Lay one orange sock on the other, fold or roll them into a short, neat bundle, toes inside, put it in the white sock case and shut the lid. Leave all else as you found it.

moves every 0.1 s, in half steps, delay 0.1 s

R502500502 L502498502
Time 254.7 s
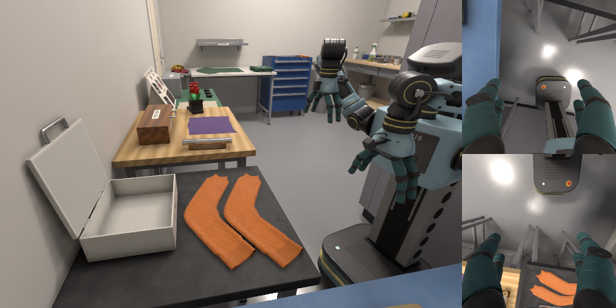C526 R585563465500600500538500408112t519434631i519566631m481566631r481434631e611530534 L592578373500600500461500592112t519566631i519434631m481434631r481566631e665537357

R502496502 L502496502
R502486502e500486498 L502486502e498488500
R502470500e500472498 L502472500e498472500
R502454500e498456498 L502454500e498456500
R502440500e499446496 L502440500e496446503
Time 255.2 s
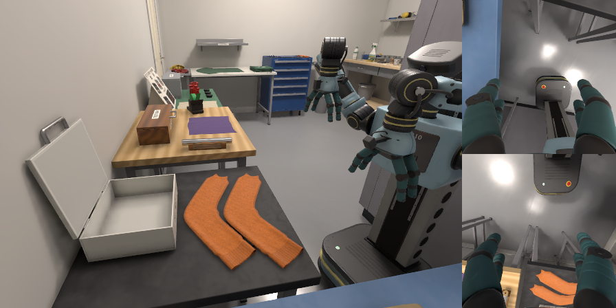C526 R585562465500600500538500408112t519434631i519566631m481566631r481434631e611529534 L592576373500600500461500592112t519566631i519434631m481434631r481566631e665535357

R502434502e499442496 L502432502e496442503
R502432502e501440496 L502432502e496442503
R502436502e499442496 L502436502e496442503
R502442500e500442498 L502442500e498444500
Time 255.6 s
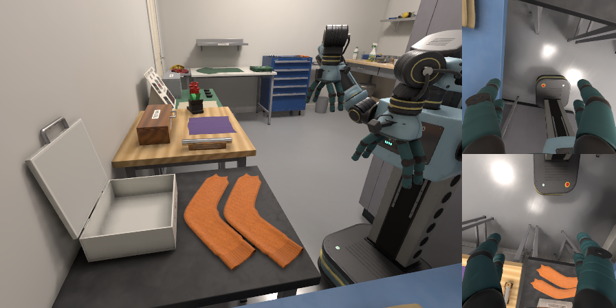C526 R585552465500600500538500408112t519434631i519566631m481566631r481434631e611520533 L592566373500600500461500592112t519566631i519434631m481434631r481566631e665527357

R502444500e498442498 L502444500e498444500
R502440500e500442498 L502440500e498442500
R502440502e498442498 L502440502e498442500
R502440502e498442498 L502440502e498442500
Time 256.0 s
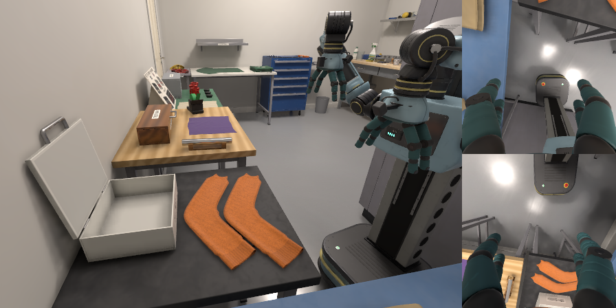C526 R585543465500600500538500408112t519434631i519566631m481566631r481434631e611511533 L592557373500600500461500592112t519566631i519434631m481434631r481566631e665518357

R502442502e498442498 L502442502e498442500
R502442500e500442498 L502442500e498444500
R502444500e500444498 L502442500e498444500
R502446500e498444498 L502444500e498446500
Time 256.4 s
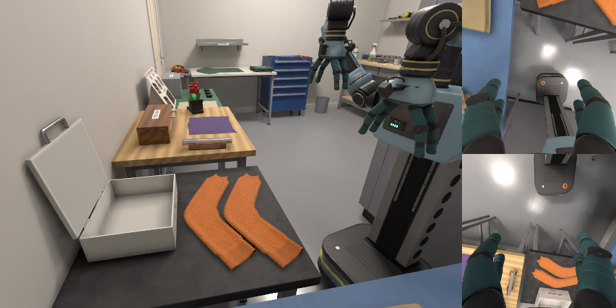C526 R585534465500600500538500408112t519434631i519566631m481566631r481434631e611502533 L592548373500600500461500592112t519566631i519434631m481434631r481566631e665509357

R502452502e496446503 L502452502e498446498
R502466502e496456503 L502466502e499458496
hold
hold
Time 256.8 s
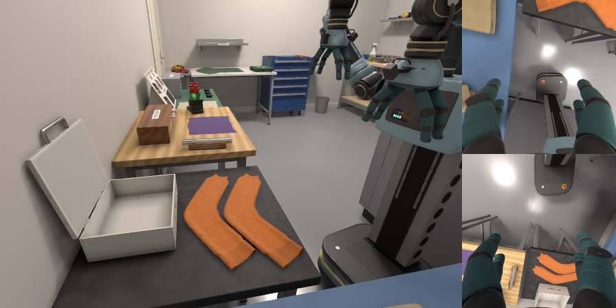C526 R585526465500600500538500408112t519434631i519566631m481566631r481434631e611493534 L592540373500600500461500592112t519566631i519434631m481434631r481566631e665500357

hold
hold
hold
B503501499
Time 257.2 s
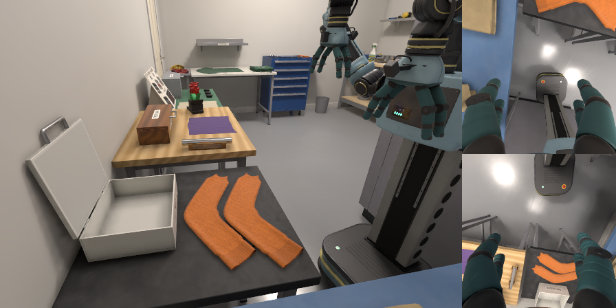C526 R585526465500600500538500408112t519434631i519566631m481566631r481434631e611492534 L592540373500600500461500592112t519566631i519434631m481434631r481566631e665499357

B509503497
B517505495
R497500496 B524507492
B531509490
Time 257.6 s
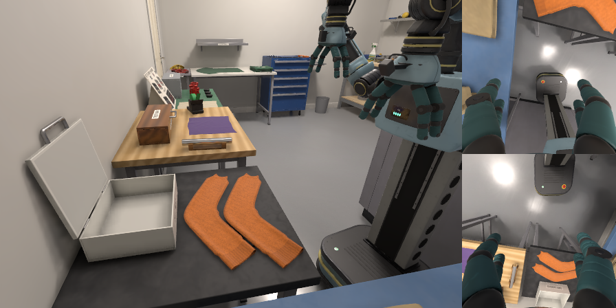C526 R582525463500600500537500407112t519434631i519566631m481566631r481434631e608492532 L587539371500600500462500593112t519566631i519434631m481434631r481566631e661499354

B538512487
B544513485
B549514484
B553515483
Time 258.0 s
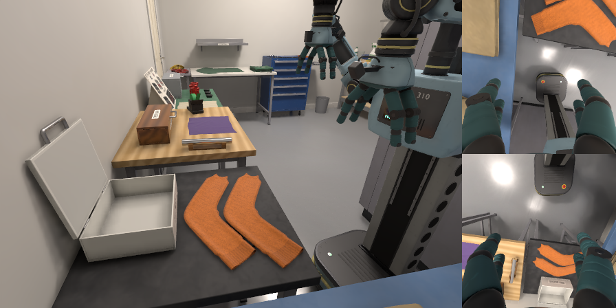C526 R568525456500600500534500406112t519434631i519566631m481566631r481434631e598492524 L570540364500600500466500594112t519566631i519434631m481434631r481566631e645499345

B557517482
B559517481
B560517480
B560517480
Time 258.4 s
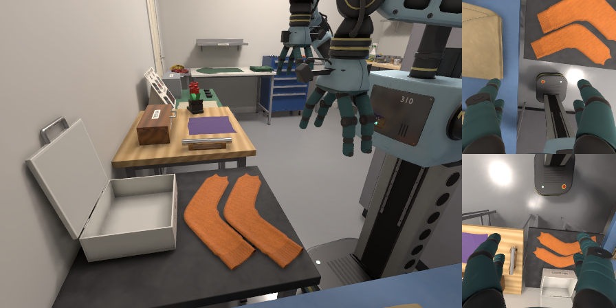C526 R548525447500600500529500404112t519434631i519566631m481566631r481434631e582492514 L545540354500600500471500596112t519566631i519434631m481434631r481566631e620499333

B559518481
B557517481
B554516482
B551515484
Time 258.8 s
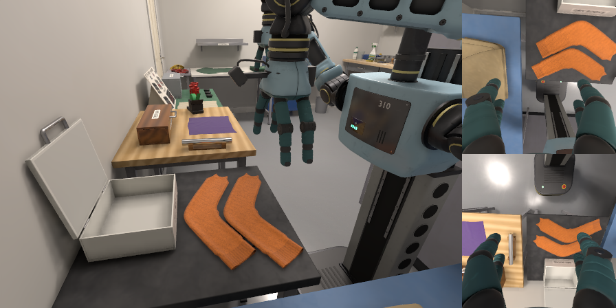C526 R527525439500600500523500403112t519434631i519566631m481566631r481434631e565492504 L519540347500600500477500597112t519566631i519434631m481434631r481566631e592499320

B546513485
B540512487
B534510489
B527508491
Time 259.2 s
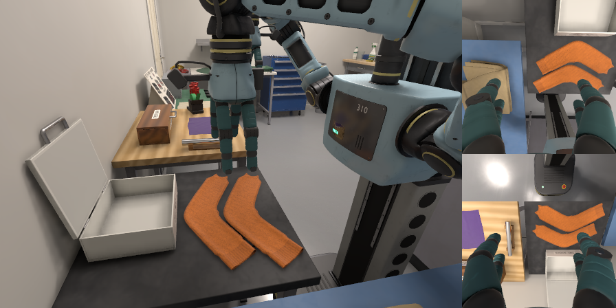C526 R510526433500600500519500402112t519434631i519566631m481566631r481434631e551492497 L498540342500600500481500598112t519566631i519434631m481434631r481566631e570499312

B520506493
B512504496
hold
hold
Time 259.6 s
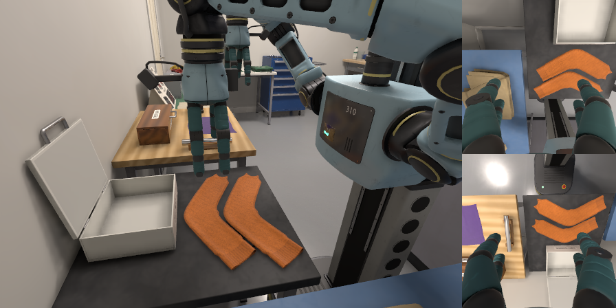C526 R504525431500600500517500401112t519434631i519566631m481566631r481434631e545492494 L490540340500600500483500598112t519566631i519434631m481434631r481566631e560499308

R505500503500498500500t500501500i500499500m500499500r500501500 L505498503500502500500t500499500i500501500m500501500r500499500
R498506500500486500500t500512500i500488500m500488500r500512500 L504504501500514500500t500488500i500512500m500512500r500488500
R493512497500472500500 L504510501500528500500
R491518496500454500500t500511500i500489500m500489500r500511500 L509516502500544500500t500489500i500511500m500511500r500489500
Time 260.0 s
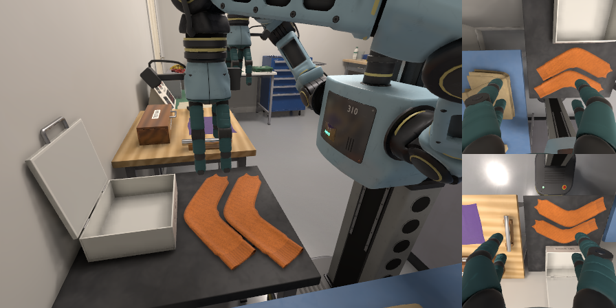C526 R505526432500600500521500402103t519441632i519560632m481560632r481440632e544492493 L491540340500600500486500599103t519559632i519440632m481440632r481560632e559499308

R491522496500442500500t500511499i500490499m500490499r500510499 L513518505500558500500t500489500i500511500m500511500r500489500
R491526496500432500500t500511500i500489500m500489500r500511500 L516520507500568500500t500489500i500511500m500511500r500489500
R491528496500428500500t500511500i500489500m500489500r500511500 L516522509500572500500t500489500i500511500m500511500r500489500e501514484
R489530496500426502500t500512500i500489500m500489500r500511500 L516524507500574500500t500489500i500510500m500510500r500489500e501514485
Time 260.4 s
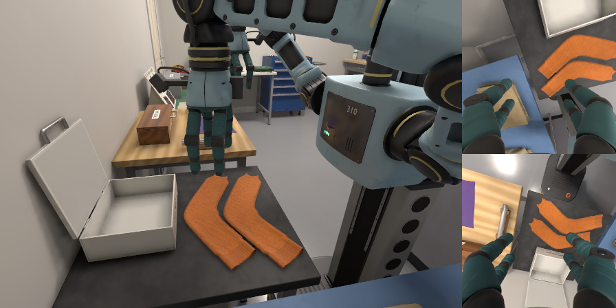C526 R503529431500600500549500413076t519455631i519547631m481547631r481453631e541495494 L493543341500600500517500599076t519545631i519453632m481453632r481547632e559501306

R489532496500424500500t500512500i500489500m500489500r500511500 L516524507500574500500t500489500i500511500m500511500r500489500e501514485
R489536496500424500500t500512500i500489500m500489500r500511500 L518526506500574500500t500489500i500511500m500511500r500489500e501518484
R489538496500424500500t500512500i500488500m500488500r500512500 L518530506500574500500t500488500i500511500m500511500r500488500e498520482
R487548495500426500500t500505500i500488500m500488500r500512500 L518538506500574500500t500490500i500512500m500512500r500488500e498522482
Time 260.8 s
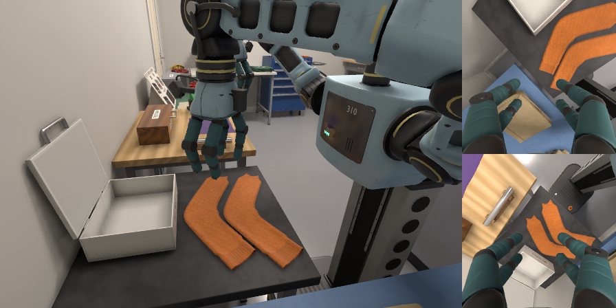C526 R501535430500600500580500440049t519469631i519534632m481534631r481466631e538498495 L495547342500600499554501584051t519532631i519465632m481465632r481535632e560503303

R487554495500426502500t500505500i500495500m500495500r500505500 L516544507500574500500t500494500i500507500m500507500r500495500e498524480
R489562496500426502500t500503500i500494500m500494500r500506500 L516548507500574500500t500497499i500506499m500506499r500494499e496526480
R489564496498426502500t500507498i500491497m500491497r500509497 L516550509500574500500t500496499i500504499m500504499r500495499e496528480
R489566496498424500500t500501500i500497500m500497500r500504500 L516552509500574500500t500493498i500510497m500510497r500489497e496526482
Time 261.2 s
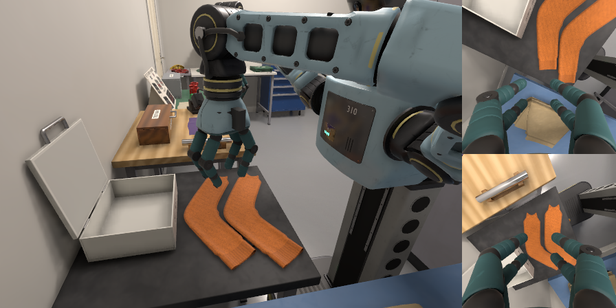C526 R498543430500600500597500476034t519476631i519526632m481526632r481474632e534502496 L497554343500600499583501556033t519524631i519474631m481474631r481526631e560507300

R489568496498424500500i500499500m500499500r500501500 L516554507502574500500t500498499i500504499m500504499r500497499e497526484
R489570496500424500500t500498501 L518554506500574498500t500502501i500500501m500500501r500501501
R489572496500426500500 L518556506500574498500
R489578496500426500500 L518560506500574500500i500498501m500498501r500502501
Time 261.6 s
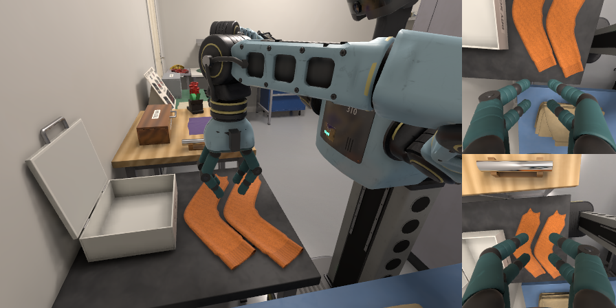C526 R496554429500600500598500517030t519477631i519523631m481523631r481478631e530508497 L500562344500600499598500519027t519521631i519478631m481478631r481522631e560511297

R489582496500426500500e480532502 L516566507502574500500t500501500
R489590496500424502500 L516570507502574500500
R489594496500424502500 L516574507500574500500
R489596496498424500500 L518576508500574500500
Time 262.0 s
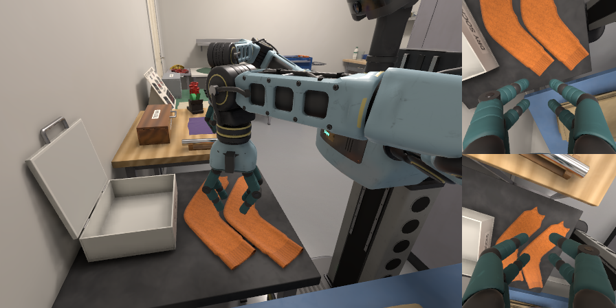C526 R494567428500600500584500555030t519477631i519523631m481523631r481477631e527513497 L502573345500600500598500479030t519523631i519477631m481477631r481523631e559516294

R489596496498426500500 L516576509500574500500e492530491
R489596496498426500500 L516576507500574500500e492528493
R491594496500428502500 L516574507500572500500
R491582498500438502500 L515564505500562500500
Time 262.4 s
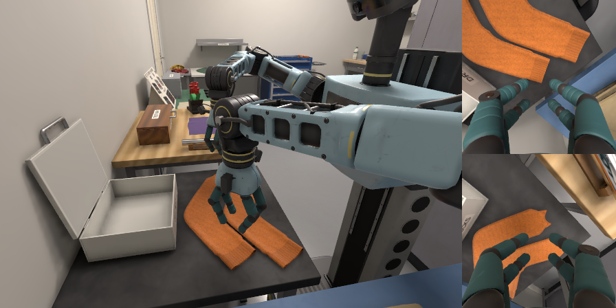C526 R492583428500600500555500583030t519477631i519523631m481523631r481477631e523520497 L504585347500600500582500442030t519523631i519477631m481477631r481523631e558521293

R493564497500450502500 L513550505500548500500
R498540498498468500500 L509532502500532500500
R500520500
hold
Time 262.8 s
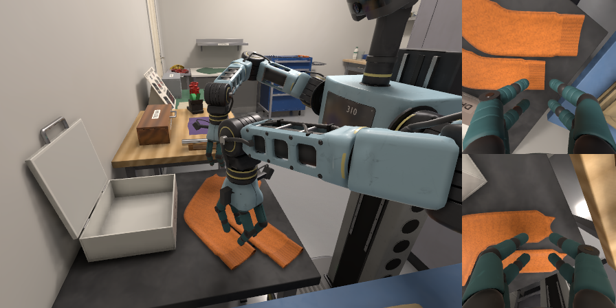C526 R490593427500600500532500595030t519477631i519523631m481523631r481477631e521524496 L505593347500600500564500423030t519523631i519477631m481477631r481523631e557525292

L502500502
R502500500
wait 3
R499516504 L501518504
R495536507500498500500 L501538506500498500500
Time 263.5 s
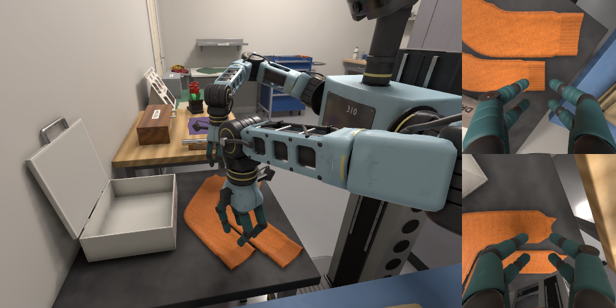C526 R490593427500600500530500595030t519477631i519523631m481523631r481477631e521525496 L505593347500600500563500422030t519523631i519477631m481477631r481523631e557525292

R494562509e491520494 L500562508
R492576510e488524490 L498574509500496500500
R495574507500498502500 L500572508
R497562505 L501562504
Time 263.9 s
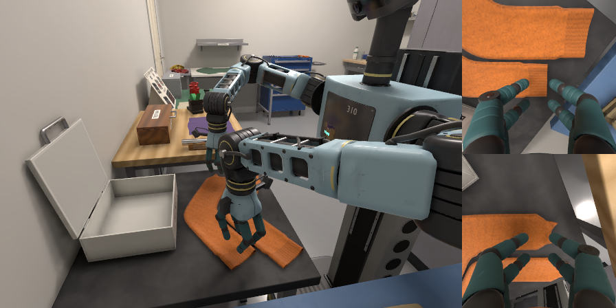C526 R489601428500600500530500596030t519477631i519523631m481523631r481477631e520528496 L505601348500600500564499423030t519523631i519477631m481477631r481523631e555528293

R500540502 L502540502
hold
hold
R502502500500500500500
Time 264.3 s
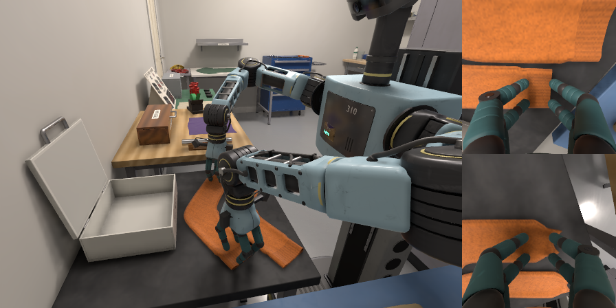C526 R489609429500600500529500596030t519477631i519523631m481523631r481477631e519530495 L505609349500600500565500424030t519523631i519477631m481477631r481523631e553531294

hold
hold
L502500500
R502502502 L502504500
R502508502 L502508500
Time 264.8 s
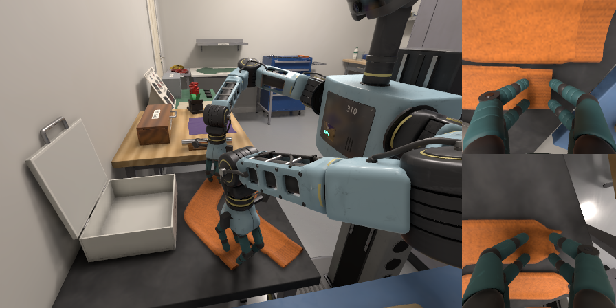C526 R489609429500600500529500596030t519477631i519523631m481523631r481477631e518531495 L505609349500600500565500424030t519523631i519477631m481477631r481523631e553531294

R502512502 L502512502
R502514500 L502514502
R502514500 L502516500e496500503
R502514500 L502516500
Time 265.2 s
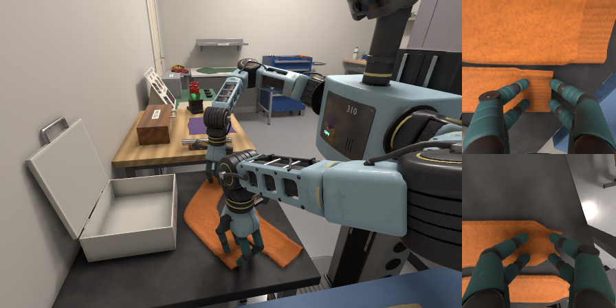C526 R489611429500600500529500596030t519477631i519523631m481523631r481477631e518531495 L505611349500600500565500424030t519523631i519477631m481477631r481523631e552532294

R502498500 L502498500
R500498500 L500498500i500499500m500499500
Rr500499500
hold
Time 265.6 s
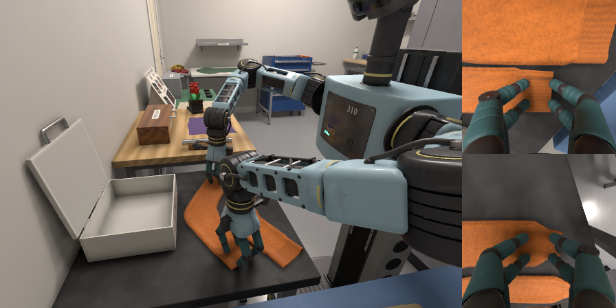C526 R489611429500600500529500596030t519477631i519523631m481523631r481478631e518532495 L505611349500600500565500424029t519523631i519477631m481477631r481523631e552531294

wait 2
L502500500
R502504500 L502504500i500499501m500499501
R502508500 L502508498
R500512500 L500512498
R500500500 L502500500
hold
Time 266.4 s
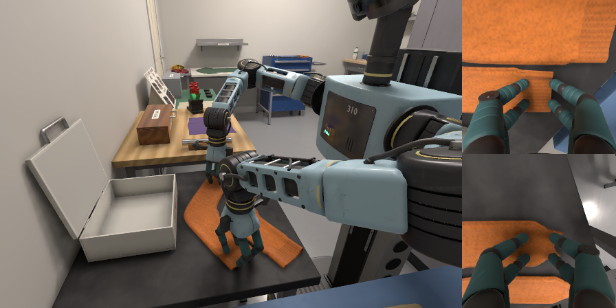C526 R489611429499600500529500596030t519477631i519523631m481523631r481477631e518532495 L505611349500600500565500424030t519523631i519477631m481477631r481523631e552531294

hold
Rr500499501
Lm500499500
Li500499500
Rt500501499i500499500m500499500r500501500 Lt500499500i500501500m500501500r500499500
R502502500t500505500i500495500m500495500r500505500 L500502500t500495500i500506500m500505500r500495500
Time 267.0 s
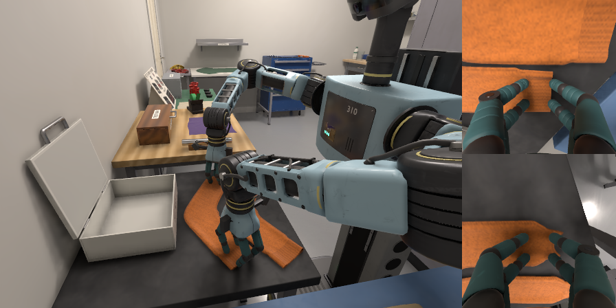C526 R488611428500600500529500596030t519477631i519523631m481523631r481477631e518532495 L505611349500600500565500424030t519523631i519477631m481477631r481523631e552531294

R501502496 L496502503
R501502494t500504500i500495500m500495500r500505500 L495504503t500495500i500506500m500505500r500495500
R500502492t500505500i500495500m500495500r500505500 L495504505t500495500i500506500m500505500r500495500
R500502492t500505500i500495500m500495500r500505500 L495504505t500495500i500505500m500505500r500495500
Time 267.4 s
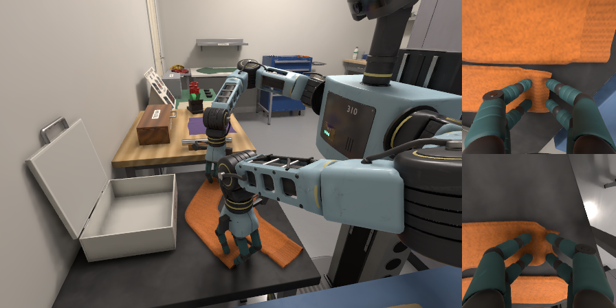C526 R488611428500600500529500596020t519482631i519518631m481518631r481482631e518532494 L504611349500600500564500424019t519517631i519483631m481482631r481518631e552531294

R500502492t500505500i500495500m500495500r500505500 L495504505t500495500i500505500m500505500r500495500
R500502492t500505500i500495500m500495500r500505500 L495504505t500495500i500505500m500505500r500495500
R498502492t500505500i500495500m500495500r500505500 L495502505t500495500i500505500m500505500r500495500
R498502492t500505500i500495500m500495500r500505500 L495502505t500495500i500504500m500504500r500495500
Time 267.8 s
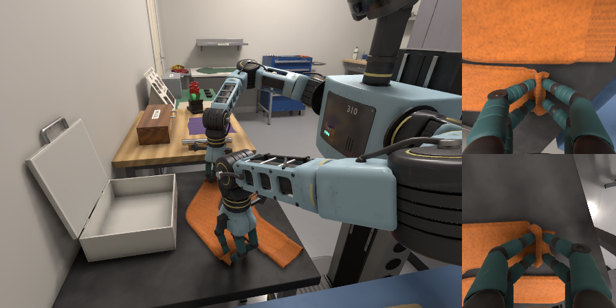C526 R488611427500600500529500596008t519488631i519512631m481512631r481488631e517532493 L503611350500600500564500424006t519511631i519489631m481488631r481512631e551532295

R498502492t500505500i500495500m500495500r500504500 L497502505t500495500i500504500m500504500r500495500
R498502492t500505500i500495500m500495500r500504500 L497502505t500495500i500504500m500504500r500495500
Rt500505500i500495500m500495500r500504500 L497502505t500494499i500504500m500504500r500494499
R499504496t500506500i500494500m500494500r500505500 Lt500498499i500505500m500505500r500493499
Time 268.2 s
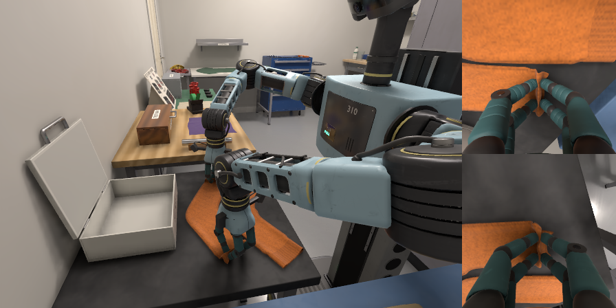C526 R488611425500600500529500596000t519493632i519509632m481509632r481492631e516532492 L503611351500600500564500424001t519509632i519491631m481491631r481509632e550532296

Rt500505499i500498499m500493499r500506499 L498504502i500501500m500506500r500493499
Rt500502499m500498499r500507499 Lt500496498i500503499m500502499r500496498
Rt500507497i500490496m500491496r500508496 Lt500489495i500512494m500511494r500486493
R504490499t500513494i500480491m500482491r500517491 L502490502t500483492i500520489m500520489r500478487
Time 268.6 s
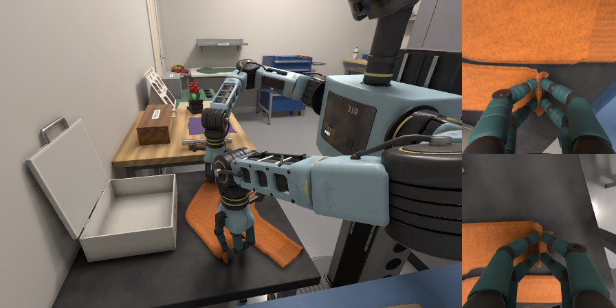C526 R487611425500600500529500596000t519494632i519510632m481509633r481492633e516532492 L502611351500600500565500424001t519509632i519492632m481492632r481509633e550532296

R507466503t500518490i500472485m500473485r500524485 L506466501t500480490i500525485m500525485r500473484
R517436503500500500500t500519490i500471484m500472484r500526485 L517434503
R531406504 L531406504e528462486
R552394503 L554396503e539458480
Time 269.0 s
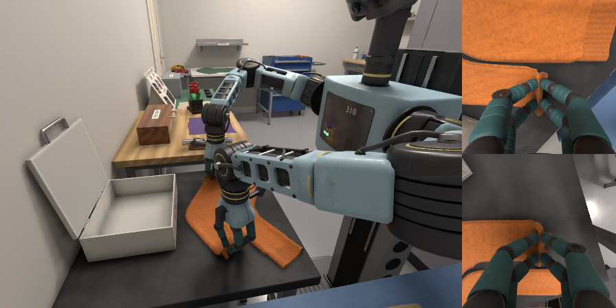C526 R488605425500600500529500596000t519494632i519509632m481508632r481493632e517530493 L503605352500600500565500424000t519508632i519492631m481492631r481508632e551530296

R570394504 L570396504e548458476
R574410503 L576410502e548466476
R570426502 L570426502e543474479
R551450501 L551448499e530482486
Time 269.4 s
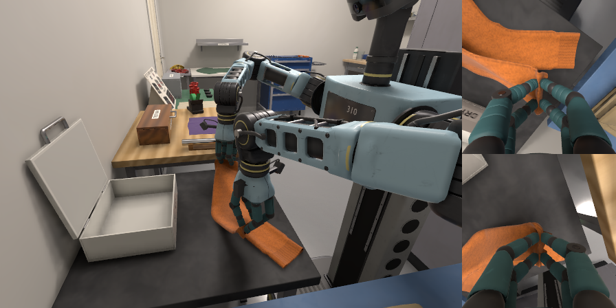C526 R498590425499600500529501596000t519494632i519509632m481508632r481493632e522524497 L513590352499600500565501424000t519508632i519492631m481492631r481508632e558524292

L531470500
R515488501
hold
hold
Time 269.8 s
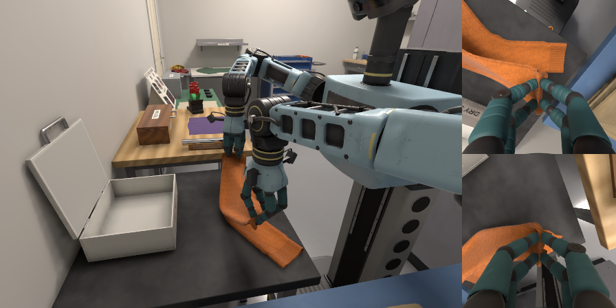C526 R503585425500600500529500596000t519494632i519509632m481508632r481493632e523522499 L518585352500600500565500424000t519508632i519492631m481492631r481508632e562521290

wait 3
R502498500 L504498501
hold
R504498501
R504498501
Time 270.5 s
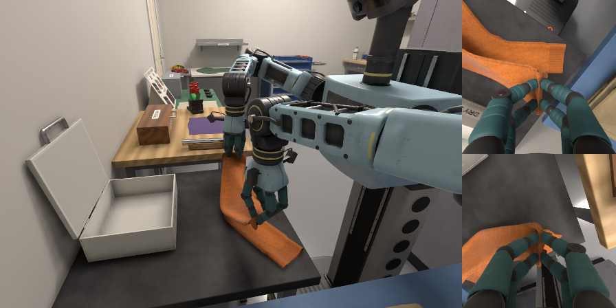C526 R503585425500600500529500596000t519494632i519509632m481508632r481493632e523521499 L518585352500600500565500424000t519508632i519492631m481492631r481508632e562521290

hold
hold
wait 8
R514518499 L514520499
R526540499 L528540496
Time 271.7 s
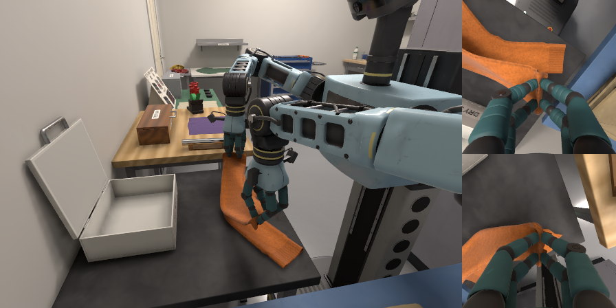C526 R503585425500600500529500596000t519494632i519509632m481508632r481493632e524521499 L518585352500600500565500424000t519508632i519492631m481492631r481508632e562521290

R540562498 L542564495
R549576498 L548576496
R549580502e491522498 L549580500
R546578505e491522498 L546576505
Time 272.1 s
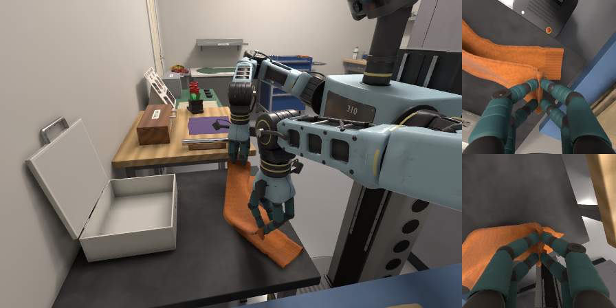C526 R508593425500600500529500596000t519494632i519509632m481508632r481493632e523524499 L523593351500600500565500424000t519508632i519492631m481492631r481508632e563525288

R538568506e493518495 L538568506
R530560506 L530560506e494516499
R524552505 L524552505
R519546504 L519546504
